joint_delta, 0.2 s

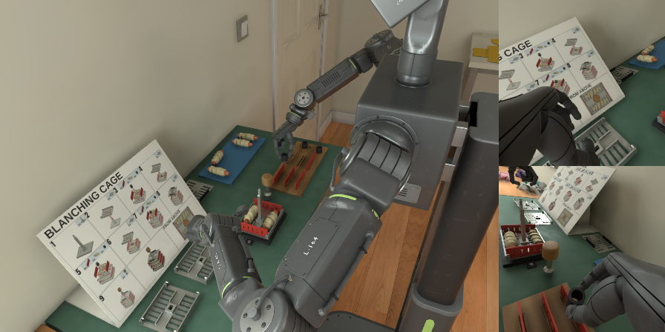R joints 73 73 -108 104 124 -27 -31, 420 -247 100, -25 34 -91, 80 60 0, 11, tips 13 22 104, 13 53 106, 6 37 57, -8 34 51, -18 34 46. L joints 22 69 -50 123 35 -34 59, 448 203 130, 7 -36 -93, -98 17 -14, 18, tips 14 -18 91, 14 -61 92, 5 -36 62, -8 -34 55, -18 -33 50. Torso joints 849. Base. Camera 15 759 855, 38 -71 -59, -90 -44 -5

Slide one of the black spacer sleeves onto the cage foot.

R560378513488490383489489t501507499i501495498m500500500r500501499l500500500 L501501500501501500500501t500500500i500500500m500500499r500500499l500500500 T499 B500500500
